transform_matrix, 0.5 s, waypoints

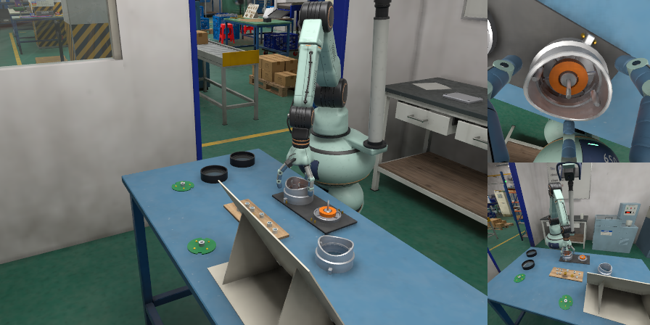R 295 232 66, -1 0 -100, -1 -100 0, 119, tips 0 -68 147, 58 34 147, -59 34 147. Base. Camera 1127 1366 749, -44 -81 -39, -88 48 0
matrix: 1.000 -0.013 -0.005 0.295 -0.013 -1.000 0.004 0.232 -0.005 -0.004 -1.000 0.066; gripper: 0.119; thumb: 0.000 -0.068 0.147; index: 0.058 0.034 0.147; middle: -0.059 0.034 0.147
base: 0.000 0.000 0.000

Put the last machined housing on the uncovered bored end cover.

matrix: 0.998 0.062 -0.004 0.311 0.062 -0.998 0.004 0.267 -0.004 -0.004 -1.000 0.100; gripper: 0.120
